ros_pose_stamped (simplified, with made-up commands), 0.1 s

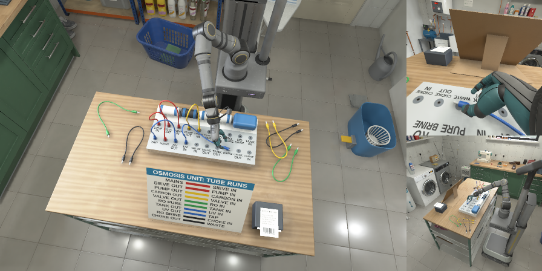R 553 -16 89, 17 59 -79, 96 -28 0, 18, tips 13 18 105, 13 61 105, 6 37 62. Base. Camera 1078 -64 1191, -45 -5 -89, -14 99 2
pose: {position: {x: 0.5526, y: -0.0157, z: 0.0892}, orientation: {x: -0.755, y: -0.569, z: -0.260, w: 0.196}}
gripper: {position: 0.0177}
thumb: {thumb_x: 0.0127, thumb_y: 0.0184, thumb_z: 0.1048}
index: {index_x: 0.0128, index_y: 0.0606, index_z: 0.1055}
middle: {middle_x: 0.0057, middle_y: 0.0368, middle_z: 0.0624}
base: {forward: 0.0000, left: 0.0000, turn_left: 0.000}

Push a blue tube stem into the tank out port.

pose: {position: {x: 0.5551, y: -0.0070, z: 0.0680}, orientation: {x: -0.748, y: -0.579, z: -0.256, w: 0.198}}
thumb: {thumb_x: 0.0125, thumb_y: 0.0183, thumb_z: 0.1050}
index: {index_x: 0.0124, index_y: 0.0602, index_z: 0.1047}
middle: {middle_x: 0.0057, middle_y: 0.0369, middle_z: 0.0621}
